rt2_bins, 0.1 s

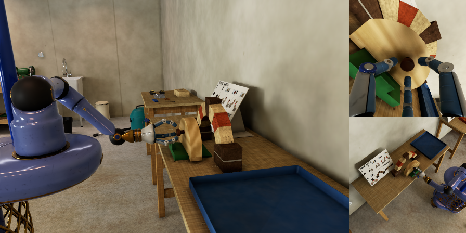R 523 293 100, 100 -2 0, -2 -87 50, 51, tips 0 -33 147, 29 17 146, -29 17 146. Base. Camera 338 -801 453, 17 96 -24, 98 -18 -3

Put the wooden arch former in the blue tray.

0 134 128 128 128 128 128 164 128 128 128 128 128 128 128 128 128 128 128 128
